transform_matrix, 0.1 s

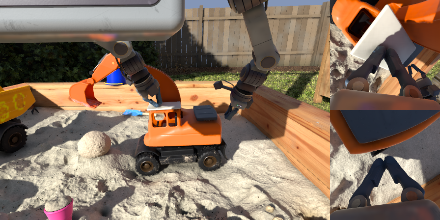R 463 -393 203, 40 23 -89, 91 -24 34, 0. L 477 -127 256, 37 -42 -83, 35 -76 54, 0. Base. Camera -226 -127 446, 95 -4 -30, -5 -100 -2
right matrix: 0.133 0.909 0.396 0.463 0.945 -0.237 0.227 -0.393 0.300 0.344 -0.890 0.203; gripper: 0.000
left matrix: 0.860 0.351 0.372 0.477 0.492 -0.763 -0.419 -0.127 0.136 0.543 -0.828 0.256; gripper: 0.000
base: 0.000 0.000 0.000

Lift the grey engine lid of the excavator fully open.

right matrix: 0.042 0.928 0.370 0.497 0.942 -0.161 0.295 -0.383 0.334 0.336 -0.881 0.204
left matrix: 0.860 0.352 0.370 0.475 0.493 -0.764 -0.418 -0.127 0.136 0.541 -0.830 0.250
